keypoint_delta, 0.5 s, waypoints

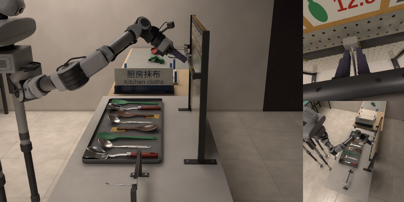R 132 314 1411, 79 61 -3, -4 0 -100, 14. Base. Camera 686, 0 34 94, 100 1 0

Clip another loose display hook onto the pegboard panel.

R523473499500499499500499499 B500500500
